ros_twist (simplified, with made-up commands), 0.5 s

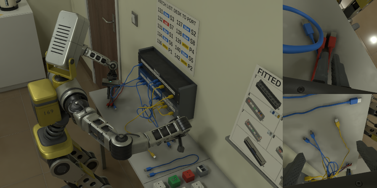R 413 -389 185, 2 53 -85, -100 3 0, 100. L 364 257 41, -31 -33 -89, -73 69 0, 8. Base. Camera -209 -1341 1245, 37 73 -57, 89 -45 0

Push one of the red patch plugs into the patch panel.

right_twist: {linear: {x: 0.000, y: 0.000, z: 0.000}, angular: {x: 0.00, y: 0.00, z: 0.00}}
right_gripper: {position: 0.100}
left_twist: {linear: {x: -0.004, y: -0.005, z: -0.045}, angular: {x: 0.00, y: 0.00, z: 0.00}}
left_gripper: {position: 0.009}
cmd_vel: {linear: {x: 0.000, y: 0.000}, angular: {z: 0.000}}
